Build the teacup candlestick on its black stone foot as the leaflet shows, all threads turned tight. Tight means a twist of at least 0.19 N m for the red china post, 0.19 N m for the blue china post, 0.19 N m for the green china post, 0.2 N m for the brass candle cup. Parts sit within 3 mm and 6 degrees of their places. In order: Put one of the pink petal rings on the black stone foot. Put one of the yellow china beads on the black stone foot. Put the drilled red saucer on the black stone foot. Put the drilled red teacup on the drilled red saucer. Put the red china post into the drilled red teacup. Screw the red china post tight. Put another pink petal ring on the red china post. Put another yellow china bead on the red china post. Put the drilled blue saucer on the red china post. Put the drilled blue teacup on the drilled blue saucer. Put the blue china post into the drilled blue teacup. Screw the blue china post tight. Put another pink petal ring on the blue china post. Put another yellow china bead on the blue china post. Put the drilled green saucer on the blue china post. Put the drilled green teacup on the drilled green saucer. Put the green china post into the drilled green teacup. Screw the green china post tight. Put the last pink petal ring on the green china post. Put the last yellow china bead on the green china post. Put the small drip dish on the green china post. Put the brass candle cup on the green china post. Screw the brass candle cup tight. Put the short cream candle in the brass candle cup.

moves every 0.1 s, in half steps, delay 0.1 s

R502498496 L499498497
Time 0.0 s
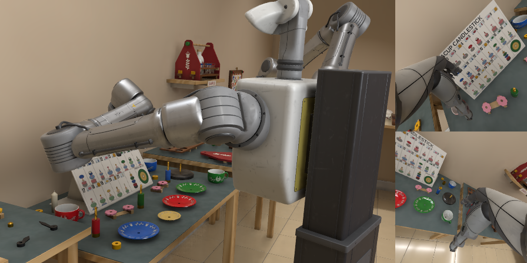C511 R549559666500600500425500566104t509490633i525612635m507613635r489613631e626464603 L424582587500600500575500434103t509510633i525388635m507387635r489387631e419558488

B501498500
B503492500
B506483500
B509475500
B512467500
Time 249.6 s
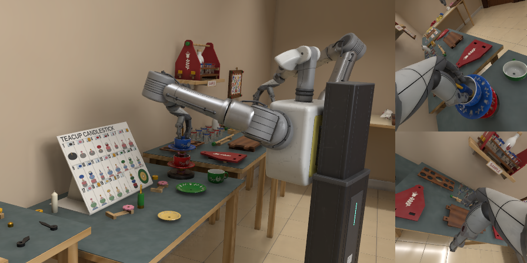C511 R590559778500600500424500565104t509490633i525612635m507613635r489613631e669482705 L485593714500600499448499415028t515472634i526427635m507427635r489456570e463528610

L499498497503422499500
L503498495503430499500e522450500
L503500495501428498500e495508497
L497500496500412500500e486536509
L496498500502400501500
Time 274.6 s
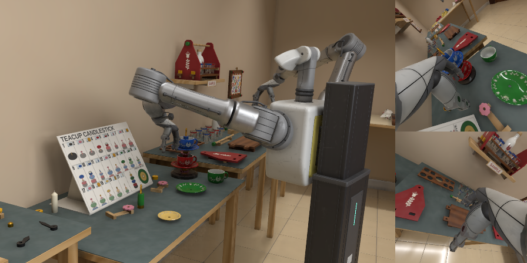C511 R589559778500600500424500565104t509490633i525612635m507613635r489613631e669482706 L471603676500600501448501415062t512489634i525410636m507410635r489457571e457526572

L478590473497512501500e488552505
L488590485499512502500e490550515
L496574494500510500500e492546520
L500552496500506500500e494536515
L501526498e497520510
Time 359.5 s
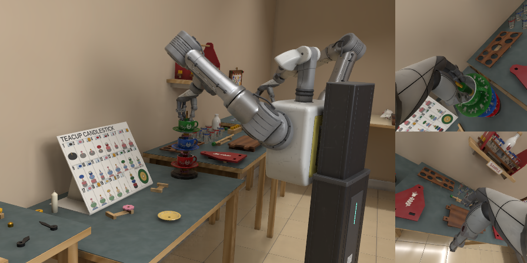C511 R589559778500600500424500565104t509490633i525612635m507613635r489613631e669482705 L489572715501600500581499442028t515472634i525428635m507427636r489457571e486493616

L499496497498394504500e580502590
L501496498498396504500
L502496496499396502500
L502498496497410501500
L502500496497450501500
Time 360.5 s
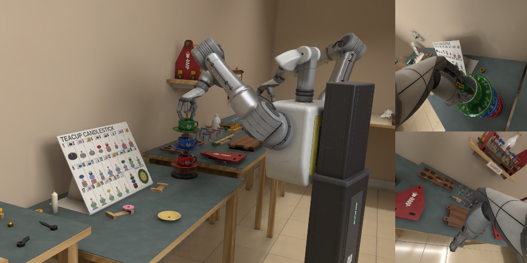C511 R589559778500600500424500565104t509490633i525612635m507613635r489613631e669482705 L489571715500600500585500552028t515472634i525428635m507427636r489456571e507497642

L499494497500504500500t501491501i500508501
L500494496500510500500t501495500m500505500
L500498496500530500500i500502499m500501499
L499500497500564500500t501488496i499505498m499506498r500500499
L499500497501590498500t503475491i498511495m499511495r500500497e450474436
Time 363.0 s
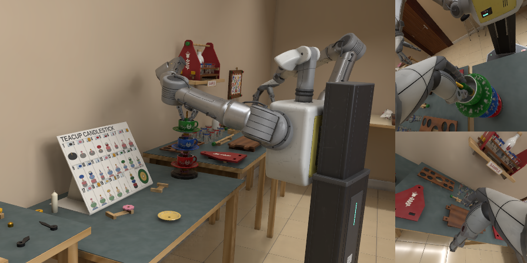C511 R589559778500600500424500565104t509490633i525612635m507613635r489613631e669482705 L488572715500600501400500509016t516466634i525433635m506434635r489454560e479532637

L503504495498506499500t502467487
Lt502467487
Lt502467487
L505502496t501475491i498511496m500510495
L505500496t500491498i500504499m500503499
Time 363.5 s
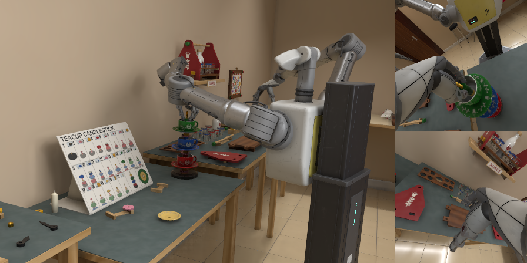C511 R589559778500600500424500565104t509490633i525612635m507613635r489613631e669482705 L488572715500600501402500520016t516466634i525434635m506434635r489454560e483533641

L505498496498496499500t500500499i500499500m500499500
L505498496498486499500t500500499
L504498497500472500500t500500499i500499500m500499500e480496478
L502498496500442500500t500499500i500499500m500499500
L500498496500414500500t500501500i500497500m500497500e436488409
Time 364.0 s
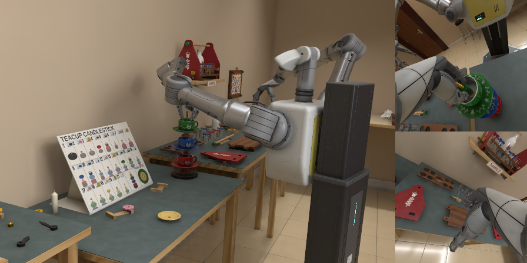C511 R589559778500600500424500565104t509490633i525612635m507613635r489613631e669482705 L489571716499600500400499505021t515470634i525432635m507433635r489454560e480532638

L499498493501398498500t500503500i500495500m500495500r500501503
L501496494503396499500m500495500r500501506
L502496496503396499500t500501500r500501507e469448408
L501496498503396499500r500501506
L501496498503400499500r500501505
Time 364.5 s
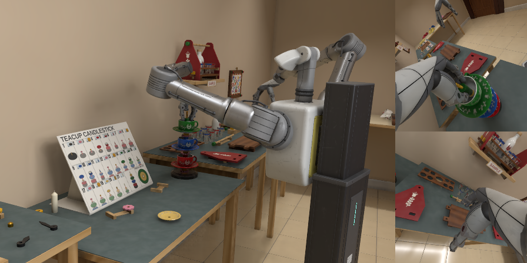C511 R589559778500600500424500565104t509490633i525612635m507613635r489613631e669482705 L489572715499600499435498424029t515472634i526427635m507427635r489455566e466524613

L502498496503404499500r500501504e526408462
L500498496504406500500
L502496496504408502500
L501498498502406501500
L498498499502402501500
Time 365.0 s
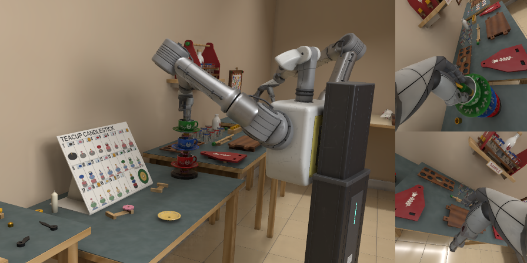C511 R590559778500600500424500565104t509490633i525612635m507613635r489613631e669482706 L489571715500600499516499401028t515472634i526427635m507427635r489456571e473502604

L498498499502398501500e553462554
L498496499501396503500
L500496500500394504500
L501496498498394504500e579480588
L499496497499394502500
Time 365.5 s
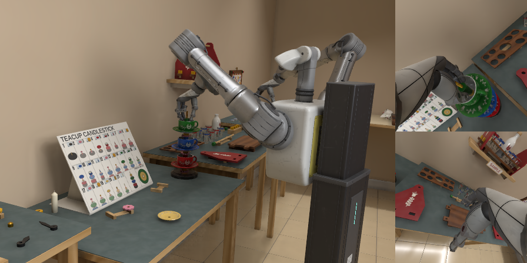C511 R589559778500600500424500565104t509490633i525612635m507613635r489613631e669482706 L489572715501600500589499454028t515472634i526427635m507427635r489456571e487492618

L499496497499396502500
L501498498498396504500e576522588
L502498496496394503500
L504496497497418501500
L504496497499458502500
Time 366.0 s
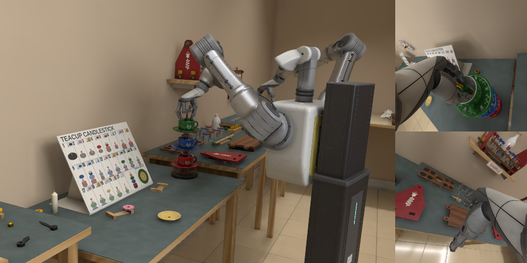C511 R589559778500600500424500565104t509490633i525612635m507613635r489613631e669482705 L489572715501600500590499544028t515472634i526427635m507427635r489456571e505494638

L500496496499488502500
hold
hold
Lt501497500i500503500m500503500
L501498498500502500500t501493500i500506500m500506500
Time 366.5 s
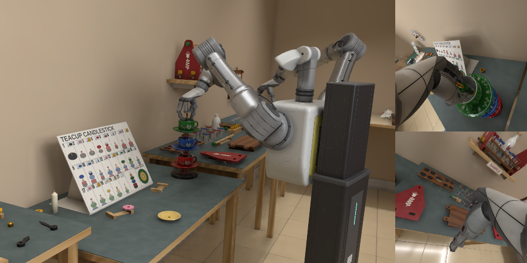C511 R589559778500600500424500565104t509490633i525612635m507613635r489613631e669482705 L489571715500600500585500553028t515472634i526427635m507427635r489456571e508497642

L500498496500508500500t502490500i500509500m500509500
L500498496500522500500t501496500i500505500m500504500
L499500497500554500500t500496498i499502499e478480468
L499502497500584500500t502483494i498508497m500506497r500500498
L500502496500600500500t503471489i498513495m500511494r500500497
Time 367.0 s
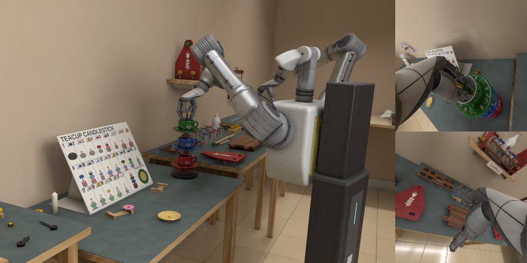C511 R589559778500600500424500565104t509490633i525612635m507613635r489613631e669482705 L488571715500600499596500527018t516468634i525432636m507433635r489456571e505494639

L499502497503606499500t503468487i498515494m499513493r500500497e430488422
L499504497501606498500t503469487i498516494m499513494r500500497
L501504498501604498500t503469487r500500497
L501504498501604498500t503470488r500500497e423530422
L501504498502606496500t503470488r500500497
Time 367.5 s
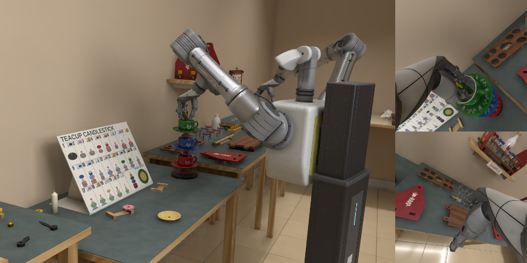C511 R589559778500600500424500565104t509490633i525612635m507613635r489613631e669482706 L489572715499600499578500438015t516465633i526433635m506434634r489456566e488492619

L501504498501606498500t503470488r500499497e441538440
L501504498501604498500t503470488r500499497
L501504498501598498500t503470488r500499497
L502504501502594496500t503470488r500499498e442592491
L503504499501594498500t503470488e438626511
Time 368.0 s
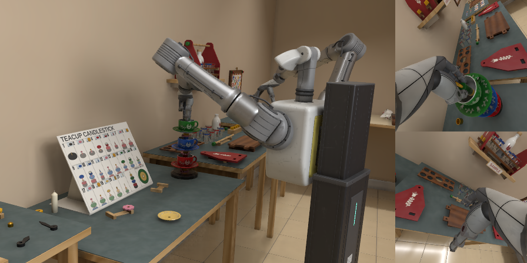C511 R589559778500600500424500565104t509490633i525612635m507613635r489613631e669482706 L488572715499600500497500400015t516465634i526433635m506434634r489455561e474501605

L499504497499598497500t503470488r500499499
L501504498499602497500t503470488
L504504500499604497500t503470488
L505504498497604496500t503470488
L505504498496606498500t503470488e550542609
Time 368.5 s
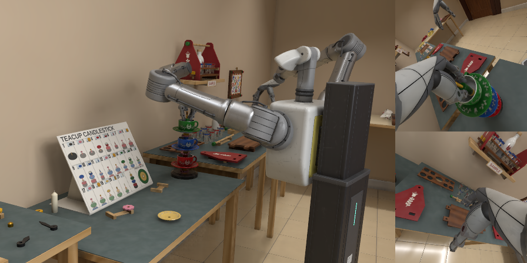C511 R589559778500600500424500565104t509490633i525612635m507613635r489613631e669482705 L488572715499600501420499440015t516465634i526434635m506434634r489454560e465527613

L505504498498606499500t502470488e570516619
L506504496498606499500t502470488
L505504496496580498500t502470488
L505504496496540498500t502470488
Lt502470488
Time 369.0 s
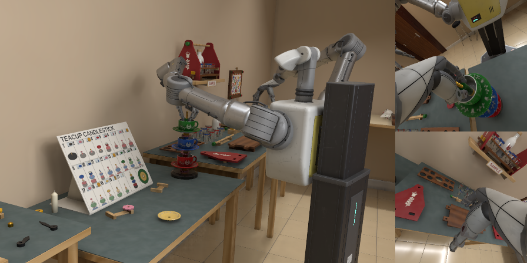C511 R589559778500600500424500565104t509490633i525612635m507613635r489613631e669482705 L488572715500600501402500518015t516466634i526434635m506434634r489454560e481533639

L505504494t502470488
Lt502470488
Lt502470488
L505502496t501482494i498508497m500507497
L505500496t500498500i500501500m500501500
L505498496498494499500t500501500i500499500m500499500e504496502
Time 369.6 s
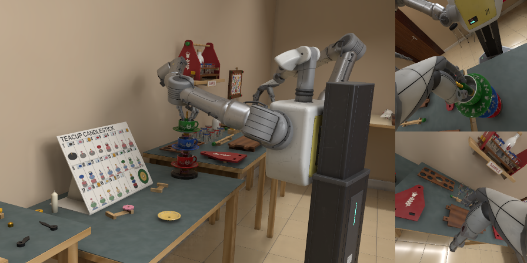C511 R589559778500600500424500565104t509490633i525612635m507613635r489613631e669482705 L488572715500600501402500520015t516466634i526434635m506434634r489454560e483533641

L505498496500482500500e488494489
L505498496500460500500t500499500i500499500m500499500
L500500496500426500500t500499499i500498500m500498500
L500500496501400498500t500501499i500496500m500496500e430486399
L501498494501390498500t500501499
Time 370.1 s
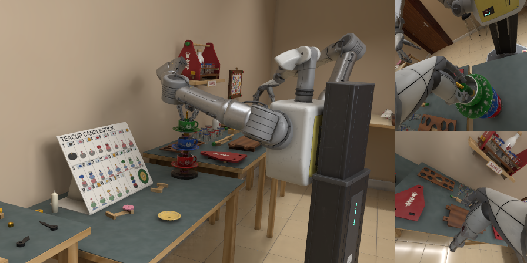C511 R589559778500600500424500565104t509490633i525612635m507613635r489613631e669482705 L489572716499600500401499490021t515470634i526432635m506433634r489454560e475531632

L501494494503390499500e460448399
L502496496503390499500t500501500m500499500r500501503
L501498498504394497500i500499500m501498500r500501506
L501498498504400497500t500501501m501498501r500503507e524404454
L502498496503406499500r500502507e549388478
